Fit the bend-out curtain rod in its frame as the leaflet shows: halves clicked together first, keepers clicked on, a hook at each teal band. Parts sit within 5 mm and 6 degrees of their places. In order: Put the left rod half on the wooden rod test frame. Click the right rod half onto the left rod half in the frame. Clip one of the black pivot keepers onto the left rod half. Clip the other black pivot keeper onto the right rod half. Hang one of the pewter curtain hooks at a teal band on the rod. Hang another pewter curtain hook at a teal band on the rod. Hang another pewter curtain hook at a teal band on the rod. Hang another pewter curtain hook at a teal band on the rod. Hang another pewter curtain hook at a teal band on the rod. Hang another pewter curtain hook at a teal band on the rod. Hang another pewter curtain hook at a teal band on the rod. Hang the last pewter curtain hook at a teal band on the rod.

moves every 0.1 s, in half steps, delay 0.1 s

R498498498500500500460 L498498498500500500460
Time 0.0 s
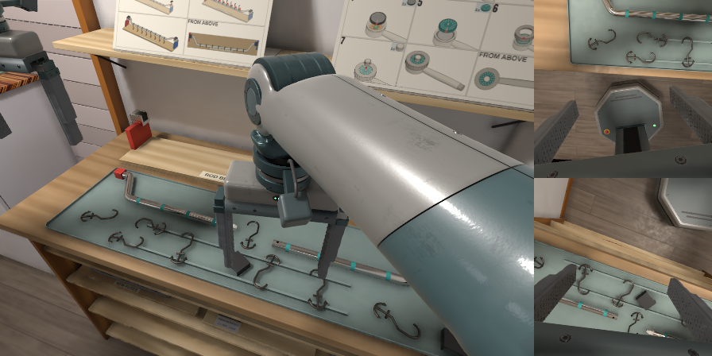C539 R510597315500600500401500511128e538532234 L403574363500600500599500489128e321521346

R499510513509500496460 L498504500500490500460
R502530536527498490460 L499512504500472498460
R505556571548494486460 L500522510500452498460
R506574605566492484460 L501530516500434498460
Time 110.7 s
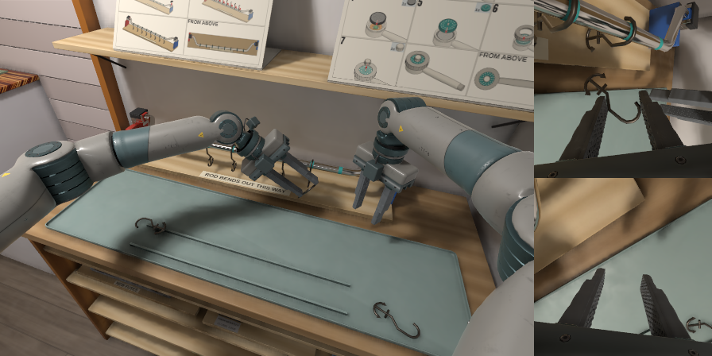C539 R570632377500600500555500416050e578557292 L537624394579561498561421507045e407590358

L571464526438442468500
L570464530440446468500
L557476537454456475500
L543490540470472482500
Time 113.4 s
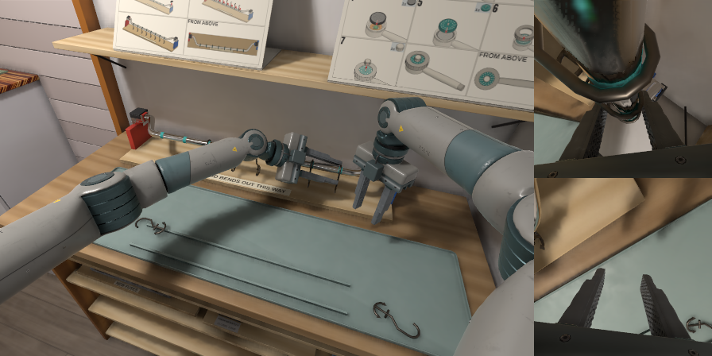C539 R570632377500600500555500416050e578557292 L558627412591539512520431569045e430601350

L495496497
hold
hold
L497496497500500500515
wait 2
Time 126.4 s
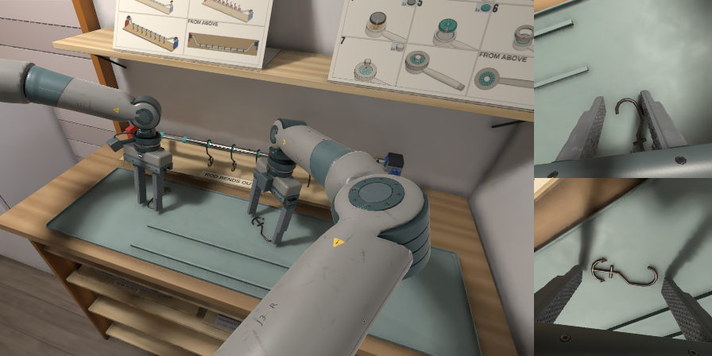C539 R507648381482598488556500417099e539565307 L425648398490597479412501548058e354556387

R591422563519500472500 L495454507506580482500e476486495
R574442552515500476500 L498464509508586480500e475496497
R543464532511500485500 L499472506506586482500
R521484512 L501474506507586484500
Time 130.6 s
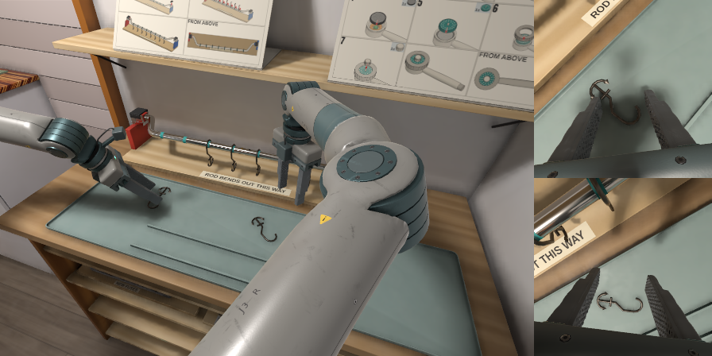C539 R524632393500600501556501417064e535555308 L428645404546584529554500416060e314571381

L500532498
L502518498
L502508498500500500460
L500502498500500500460
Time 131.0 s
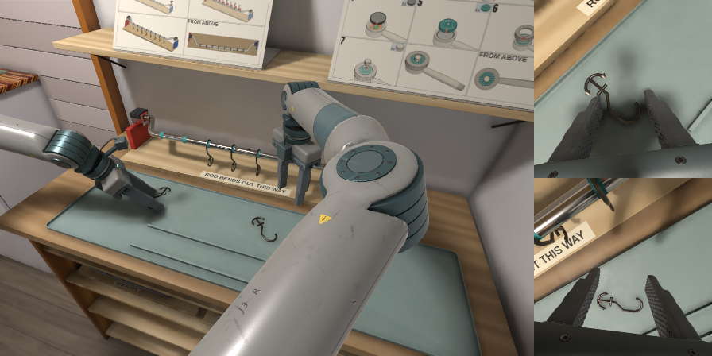C539 R524632393500600501556501417064e535555308 L428651404546584530554500416057e314574381

L500502498500500500460
L500502498500500500490
L500498498500500500490
L500474500498498500490
L499448504495494497500
L496424529480480484500
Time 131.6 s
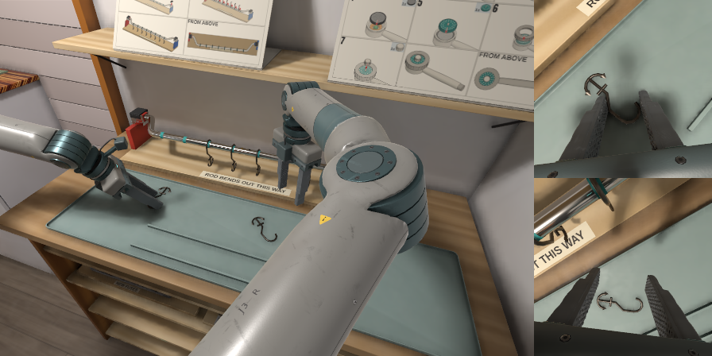C539 R524632393500600501556501417064e535555308 L428650404546584529554500416045e314574381

L490420551465464471500
L487426566451454459500
L487436566445448454500
L490448557441448455500e468518484
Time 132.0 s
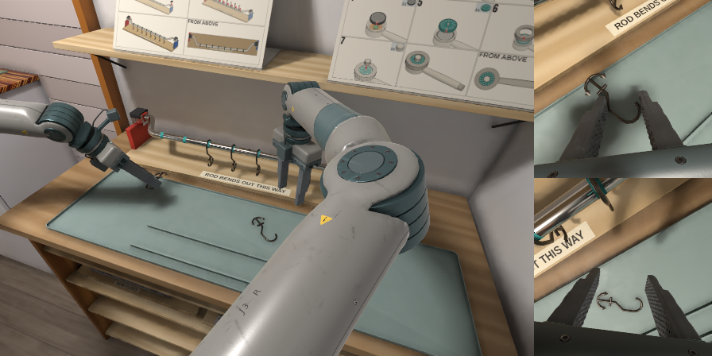C539 R524632393500600501556501417064e535555308 L427637412553581523567476430045e308572378

L490456547439448456500e475520487
L492464539438448458500
L493470534436450458500
L493472532434452461500
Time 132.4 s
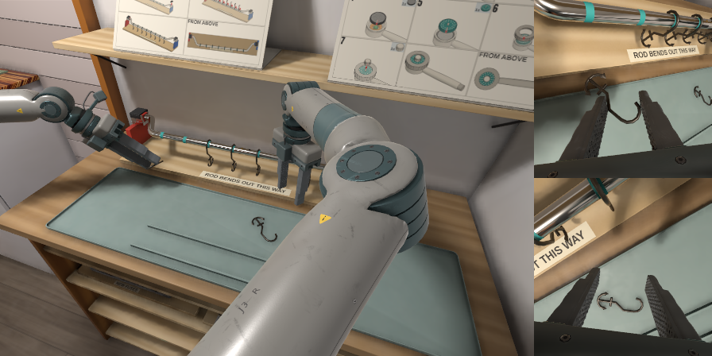C539 R524632393500600501556501417064e535555308 L425629422569571514572437470045e302575374

L493476532432454461500
L493474534432454461500
L492468540432454461500
L490460549432454461500
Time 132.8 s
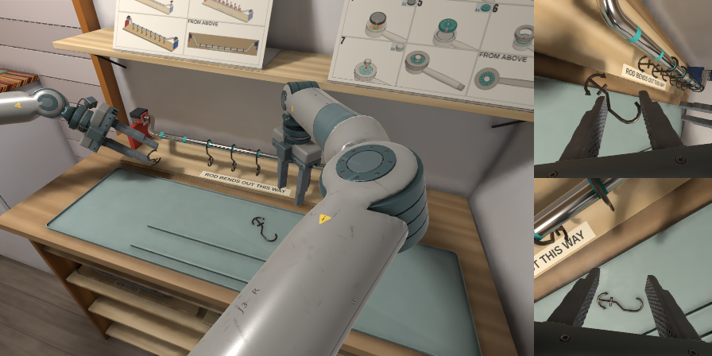C539 R523632393500600501556501417064e535555308 L423625427580559509558420515045e298581373

L490458557437458464500e503516503
L495470562451468472500
L500488557469478480500
L504500536483488489500
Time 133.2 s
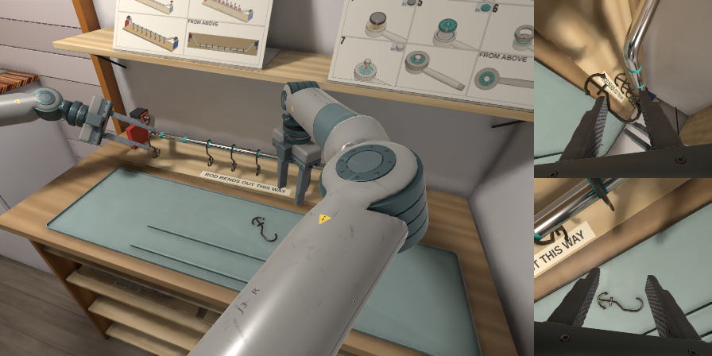C539 R523632393500600501556501417064e535555308 L421618438590542512526427563045e298584372

L503500516
hold
hold
hold
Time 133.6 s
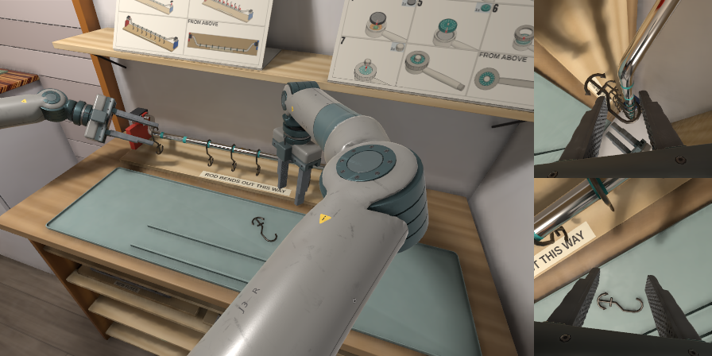C539 R524632393500600501556501417064e535555308 L421619444591539513519431570045e300586374

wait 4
L501496496
hold
hold
L504502511
L509506523
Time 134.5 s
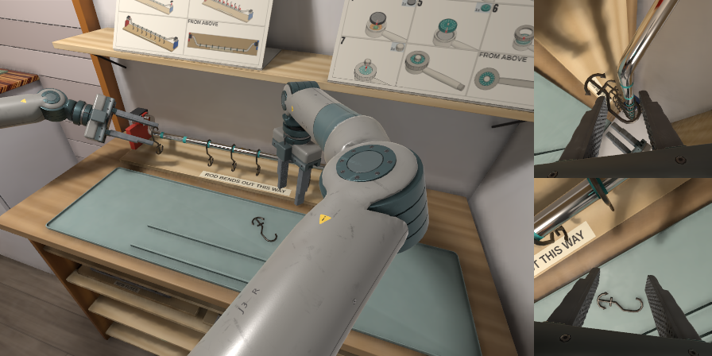C539 R524632393500600501556501417064e535555308 L422619443591539513519431569045e300586374

L511512530500502502500
L512516526
L508518521
L507520515
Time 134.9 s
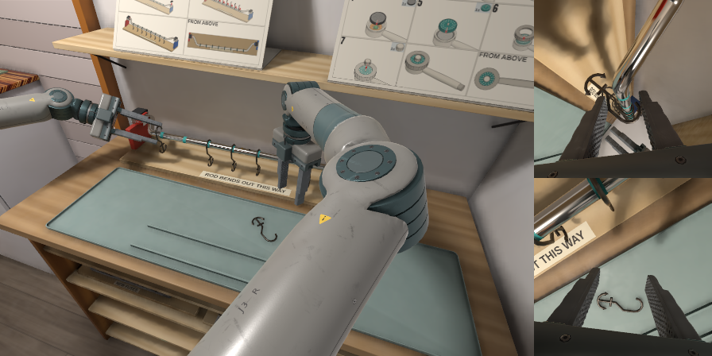C539 R524632393500600501556501417064e535555308 L423621448591540512521431569045e304588376

L502522512
L502524508
L502516502
hold
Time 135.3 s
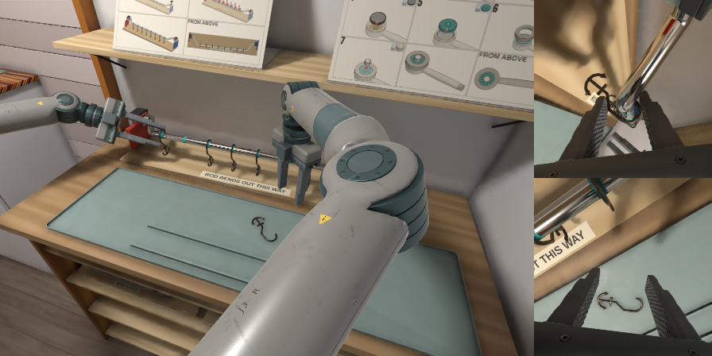C539 R523632393500600501556501417064e535555308 L424625451591540513521431569045e307590378

hold
hold
hold
L500498498500500500515
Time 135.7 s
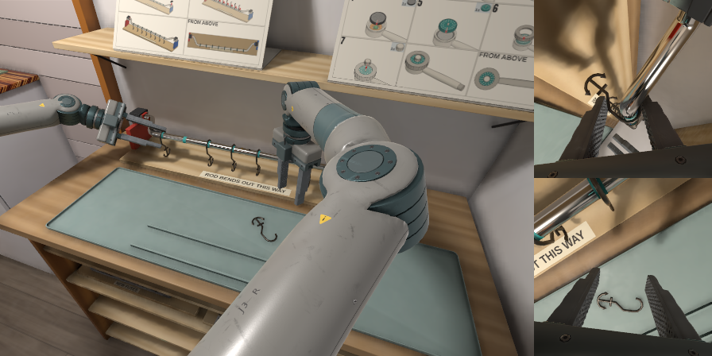C539 R524632393500600501556501417064e535555308 L424626451591540513521431569045e307591378

hold
L502498498
hold
L499494496
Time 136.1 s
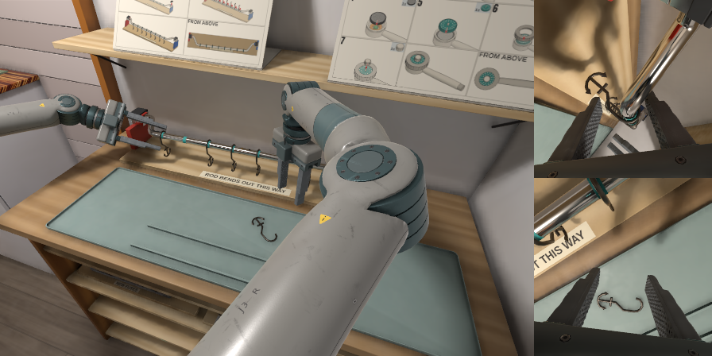C539 R524632393500600501556501417064e535555308 L424626451591540513521431569060e307591378

L481484490
L469470478504500501500
L488456451519506514500
Re495506507 L524450428537514529500e486426493
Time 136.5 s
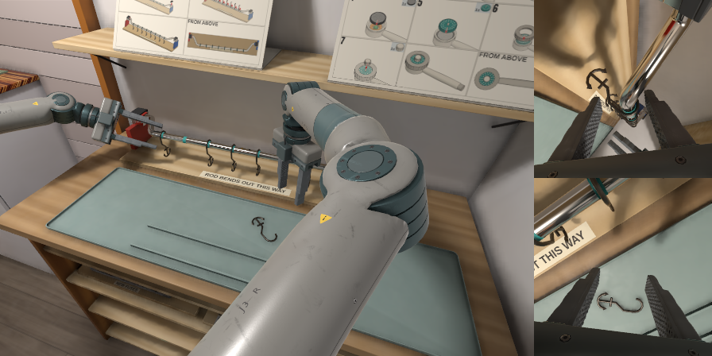C539 R524632393500600500556501417064e535555308 L420624449591540513521430568060e304590376

L569456410551520540500e516402507
R503500497500500500500 L594472404559524545500e545394519
L611490405561526546500e576394529
L616502410559526545500
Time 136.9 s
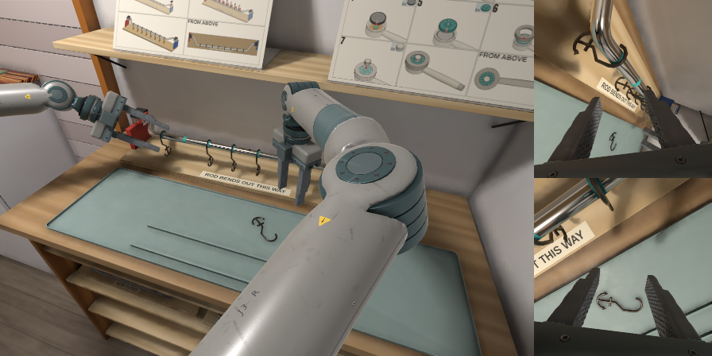C539 R524632393500600500556500417064e535556308 L433617434581556518546421540060e304575376

R499498496 L616516412554524544500
L619524414552522542500
L620532417548520541500
L620536419543516540500
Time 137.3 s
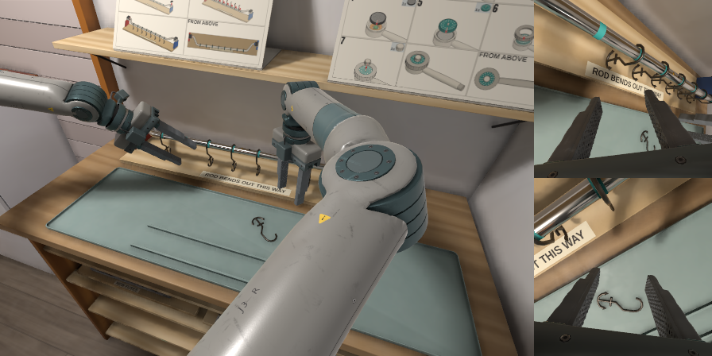C539 R523632393500600500556500417064e535555308 L454621419567569528571429506060e324557382

L616540420539514541500e687456516
L616542418535512540500e704460500
L614542419531508540500e715466483
L613544417527506541500e721474463
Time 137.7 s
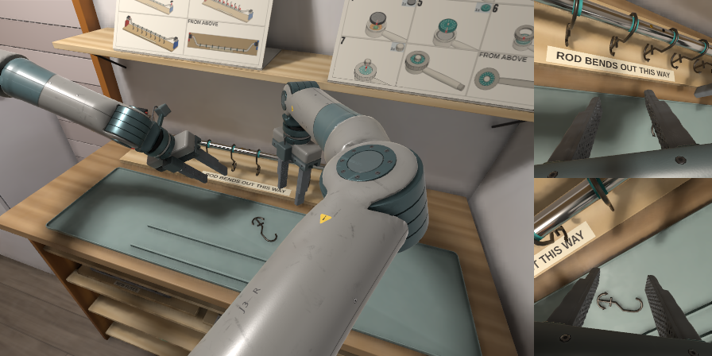C539 R524632393500600500556500417064e535555308 L472628406553575538584448486060e356548385

L611546415523502542500e725484444
L607546414519500543500e721498425
L602546413513496544500e710518413
L596544414509494543500e692532402
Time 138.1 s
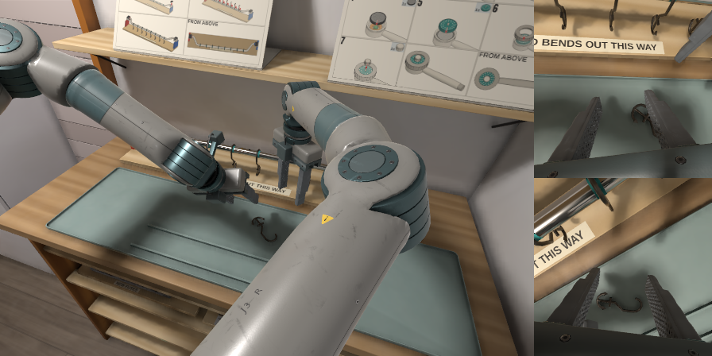C539 R524632393500600500556500417064e535555308 L495637390531581550595478478060e396544376

L580536426505492536500
L557524443503494526500
L530512467
L509504486
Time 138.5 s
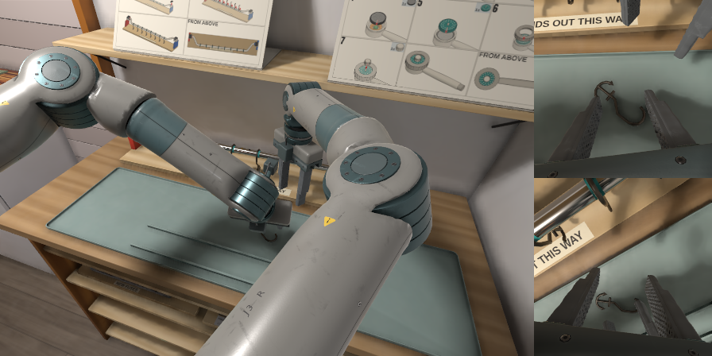C539 R524632393500600500556501417064e535555308 L509644378510584554598500482060e426549360

L500498498500500500500
L498498498
hold
hold
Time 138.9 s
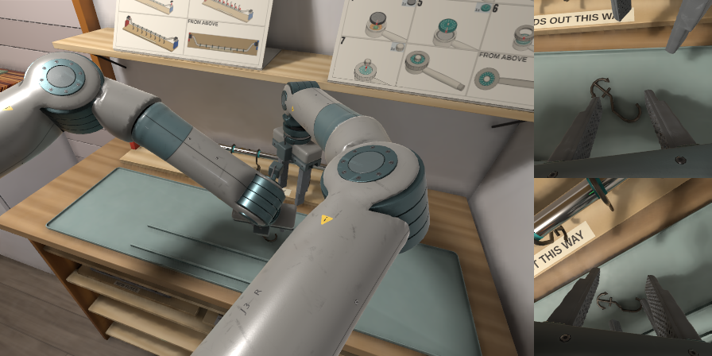C539 R524632393500600500556500417064e535555308 L510644377509584554598501482060e429550358

hold
L496498501
L494498501
L494498501
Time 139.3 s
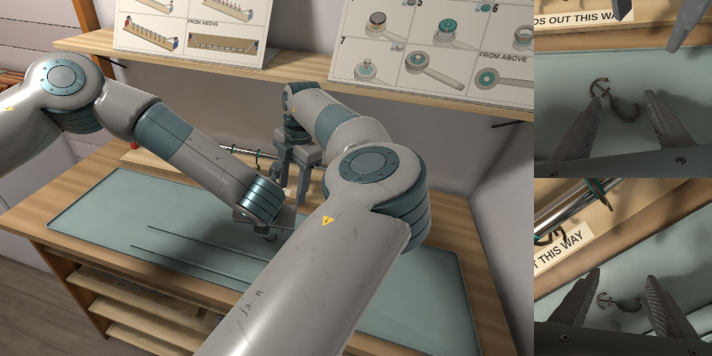C539 R524632393500600500556500417064e535555308 L510644377509584554598500482060e429550358

hold
hold
hold
L500514500
L502532502500498500500
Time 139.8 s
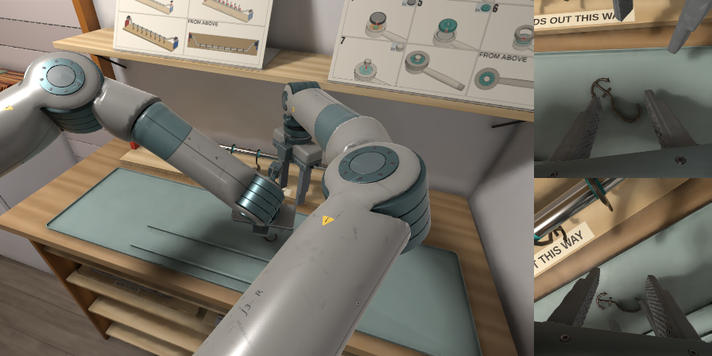C539 R524632393500600500556500417064e535555308 L510644377509584554598500482060e428550358

L502540502
L500532502e506538509
L498516500e501532512
L496506499500500498460e500518508
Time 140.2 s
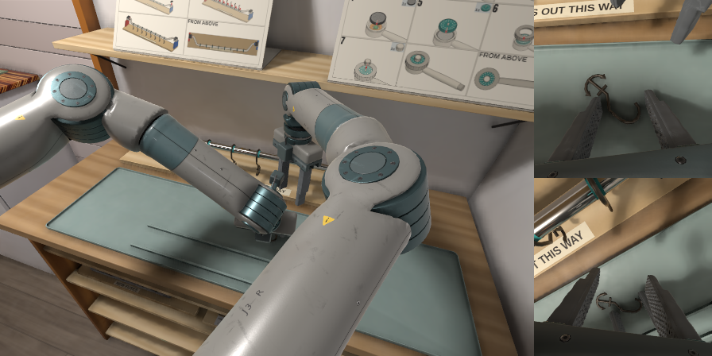C539 R524632393500600500556501417064e535555308 L511651378509584554599501483060e430555358

L498502498500500500460e500510502
L498502498500500500460
L498502498500500500490
L498498498500500500490
L496476501500500500490
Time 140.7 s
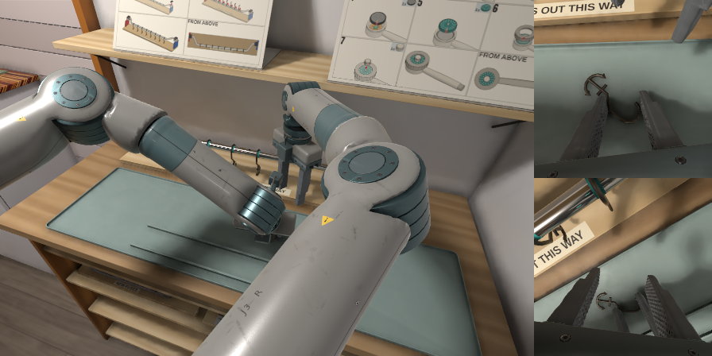C539 R524632393500600500556500417064e535555308 L510651378509584554599500483045e430556359

L491450506497498497500
L466430532491492486500
L439428560484486471500
L413434584475480458500
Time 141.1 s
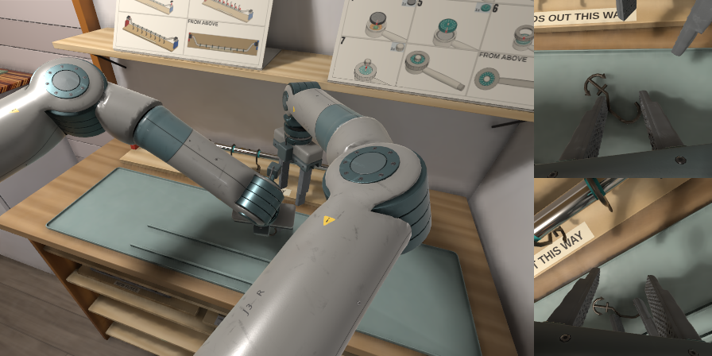C539 R524632393500600500556501417064e535555308 L509644379511584553599497485045e426552361

L401444592469478449500
L395452592466476446500
L394456590463476442500
L392462586459478441500e272552563
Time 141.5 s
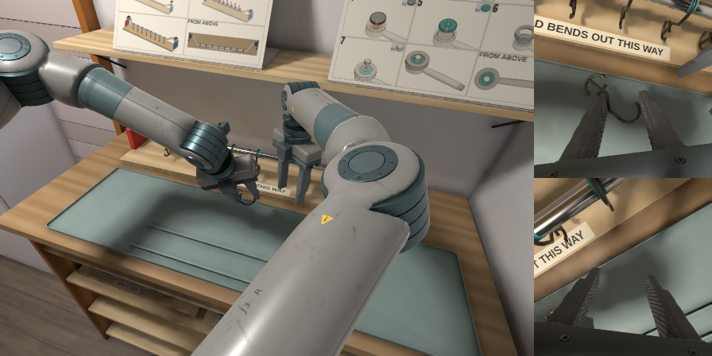C539 R524632393500600500556500417064e535555308 L493634395530586540594467501045e392548379

L387466585457478440500e272568542
L383470584452478439500e280588522
L382472582450476437500e290598502
L383468584450478437500
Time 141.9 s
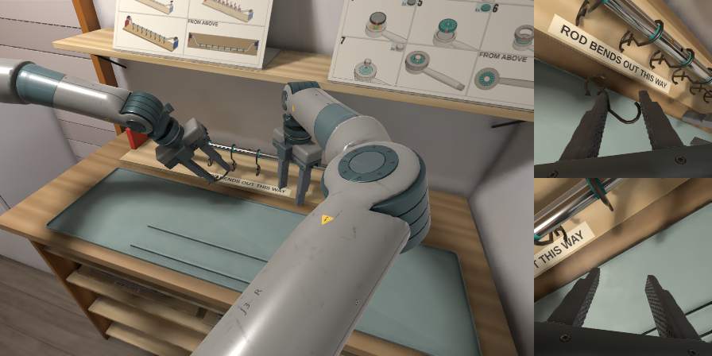C539 R524632393500600500556500417064e535555308 L473628411556579524575439526045e351559388

L383464584452476437500
L385456584454476436500
L390454580459476439500
L420468574470482453500
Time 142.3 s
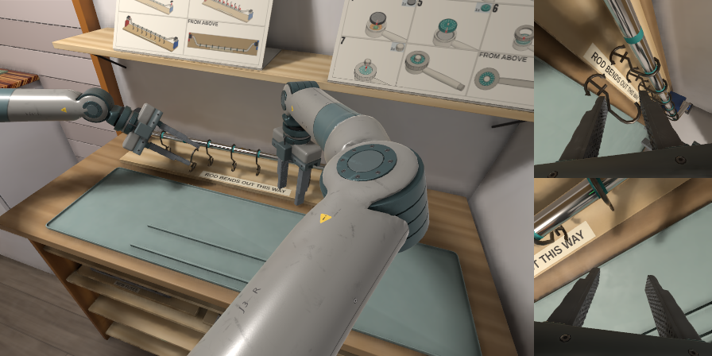C539 R523632393500600500556500417064e535555308 L452622426581557513542428556045e319578383

L454488561482488471500
L485500536
L499500515499498494500
L502498500
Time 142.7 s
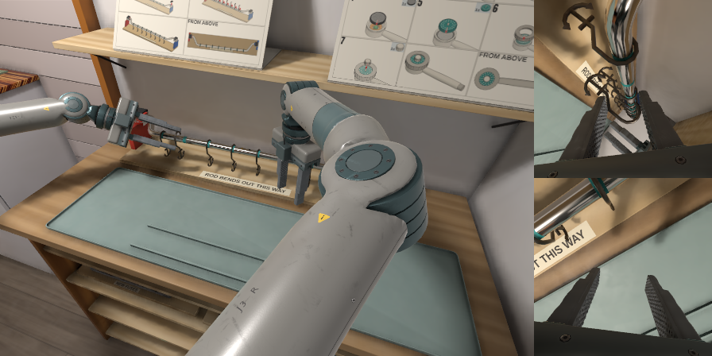C539 R523632393500600500556500417064e535555308 L440618438591540513520431569045e310590379

hold
hold
hold
hold
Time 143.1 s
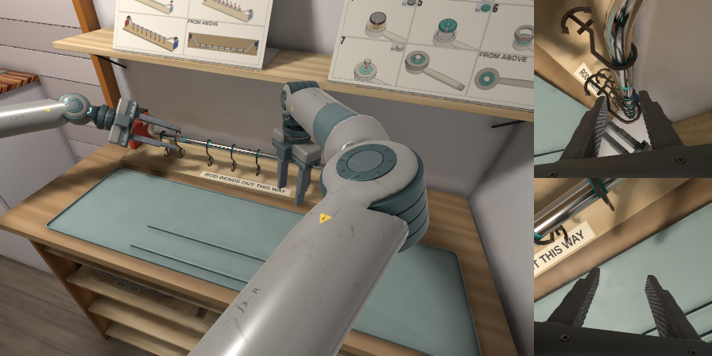C539 R523632393500600500556500417064e535555308 L440618438591539514519430569045e309591379

L505498495
L507496494
L507496494
hold
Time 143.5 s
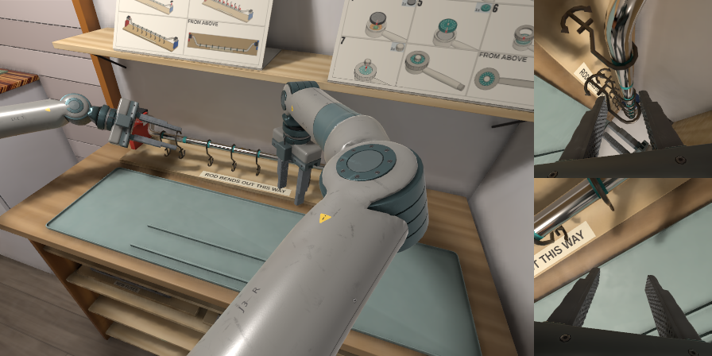C539 R523632393500600500556500417064e535555308 L441619438591539513520430569045e310591379

hold
hold
L504502509498500502500
L505508522
L508514529497500503500
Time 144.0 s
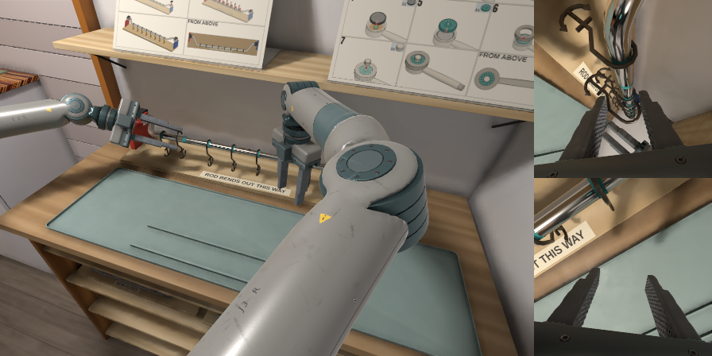C539 R523632393500600500556500417064e535555308 L441619438591539513520430569045e310591379

L508518527
L507520521
L503520516
L504522509
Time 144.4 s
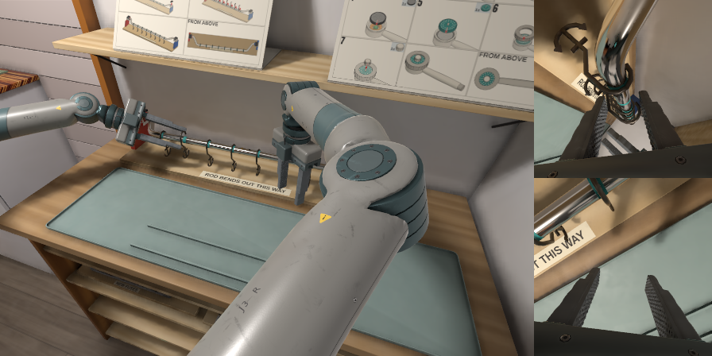C539 R524632393500600500556500417064e535555308 L442622444591541512521432570045e315593381

L503522505
L502516502e509506502
hold
hold
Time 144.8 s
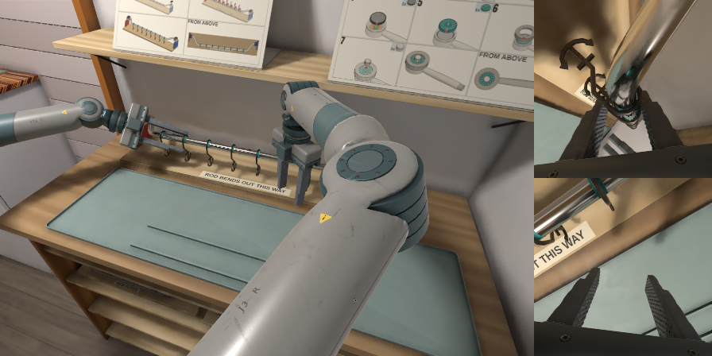C539 R523632393500600500556500417064e535555308 L443626446591540513521432570045e316596382

hold
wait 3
L500498498
hold
hold
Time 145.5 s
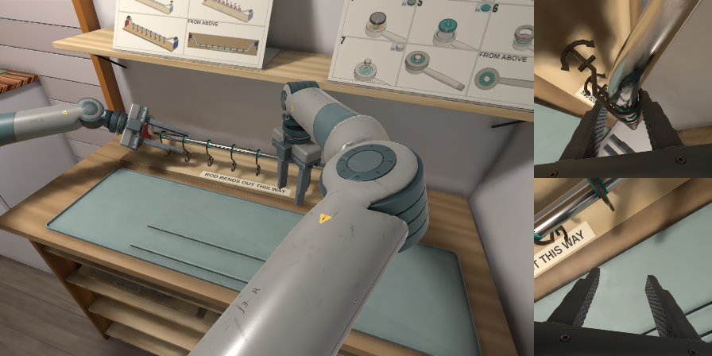C539 R524632393500600500556500417064e535555308 L443627446591540513521432570045e316595382

hold
L500496498500500500515
hold
hold
hold
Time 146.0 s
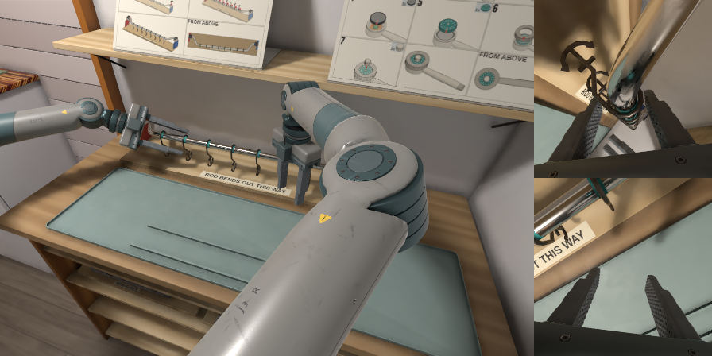C539 R523632393500600500556500417064e535555308 L443626446591540513521432570060e316595382

R501496494 L497496495
R494486471 L483486489
R484474444 L466474476500500502500
R475458409 L456466446500502510500
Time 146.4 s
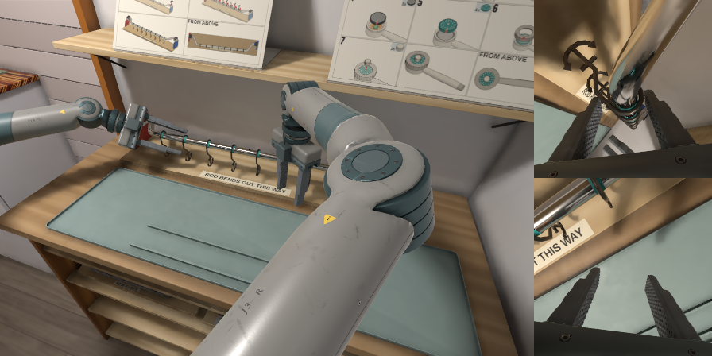C539 R523631392500600500556500417064e536554307 L442626446591540513521432570060e315595381

R469448390e545446425 L453466412501502522500
R471450394 L458474380497504535500
R478462415498500500500 L460484361495504546500
R487478450 L462498357494504557500
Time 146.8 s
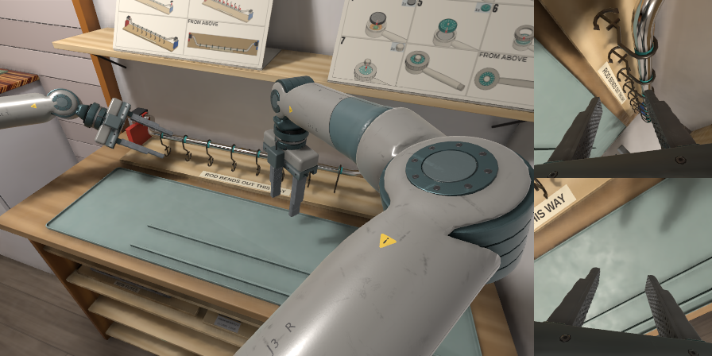C539 R518622373501600501556501417064e544545293 L433620429584553511531436570060e305585377

L459504366491502563500e510412498
L462504389492498557500e526422505
L468500417493496544500
L481498449496496528500
